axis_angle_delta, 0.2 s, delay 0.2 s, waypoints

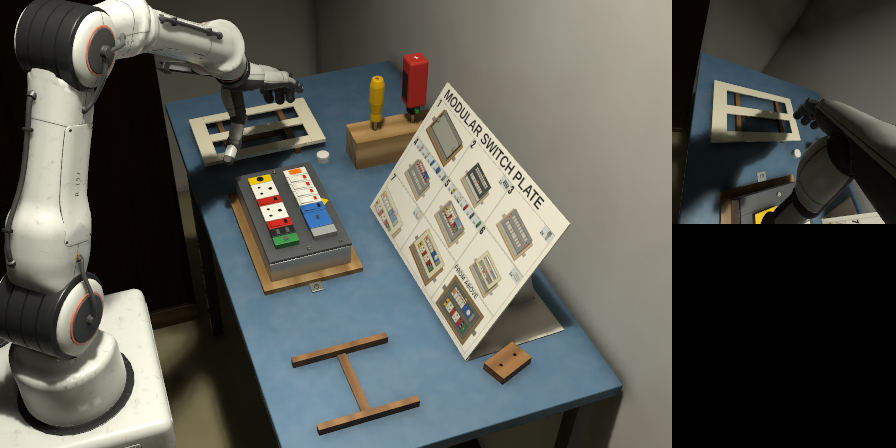R 460 503 130, 5 -9 -99, 59 81 -5, 136, tips 21 -46 153, 29 179 154, 6 179 155, -18 180 149, -43 175 122. Base. Camera 189 -878 1155, 23 70 -67, 95 -31 -1

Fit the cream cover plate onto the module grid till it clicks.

position: 1.5 6.8 -2.3; rotation: 0.17 0.09 0.98 16.1; thumb: 0.0 0.0 0.0; index: 0.0 0.0 0.0; middle: 0.0 -0.1 0.0; ring: 0.0 0.0 0.0
base: 0.0 -0.1 0.0
